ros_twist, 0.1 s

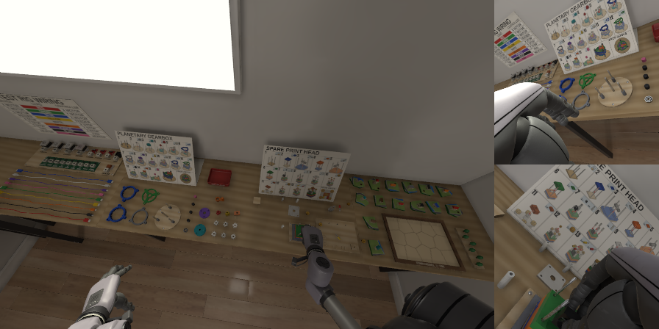R 238 -340 90, 13 -20 -97, 83 -52 22, 5, tips 15 36 124, 21 58 125, 5 56 125, -12 43 56, -28 40 51. L 370 320 271, 0 0 -100, -100 0 0, 96, tips 15 12 123, 26 -105 124, 5 -106 125, -16 -106 122, -40 -102 103. Base. Head -28 58. Camera 221 -32 961, 47 -25 -85, -47 -88 0

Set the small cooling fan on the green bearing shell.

right_twist: {linear: {x: 0.001, y: 0.004, z: 0.002}, angular: {x: 0.01, y: -0.03, z: 0.15}}
right_gripper: {position: 0.000}
right_thumb: {thumb_x: 0.000, thumb_y: 0.000, thumb_z: 0.000}
right_index: {index_x: 0.000, index_y: 0.000, index_z: 0.000}
right_middle: {middle_x: 0.000, middle_y: 0.000, middle_z: 0.000}
right_ring: {ring_x: 0.000, ring_y: 0.000, ring_z: 0.000}
right_little: {little_x: 0.000, little_y: 0.000, little_z: 0.000}
left_twist: {linear: {x: 0.000, y: 0.000, z: 0.000}, angular: {x: 0.00, y: 0.00, z: 0.00}}
left_gripper: {position: 0.096}
left_thumb: {thumb_x: 0.000, thumb_y: 0.000, thumb_z: 0.000}
left_index: {index_x: 0.000, index_y: 0.000, index_z: 0.000}
left_middle: {middle_x: 0.000, middle_y: 0.000, middle_z: 0.000}
left_ring: {ring_x: 0.000, ring_y: 0.000, ring_z: 0.000}
left_little: {little_x: 0.000, little_y: 0.000, little_z: 0.000}
cmd_vel: {linear: {x: 0.000, y: 0.000}, angular: {z: 0.00}}
head: {pan: 0.00, tilt: 0.00}
